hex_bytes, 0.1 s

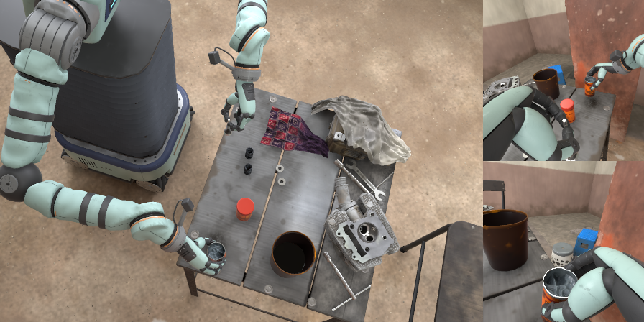R 14 1134 226, 58 77 26, 40 0 -92, 32, tips 14 16 105, 18 60 105, 3 61 105. L 33 1014 503, -48 82 -31, -54 1 84, 0, tips 16 -31 90, 17 -44 92, 5 -38 54. Camera 1198, 6 92 38, 100 -6 0

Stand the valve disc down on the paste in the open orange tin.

8677627A083B7F47BCCA4800800800800800800800800800800800800800800800FFC800800800800800800800800800
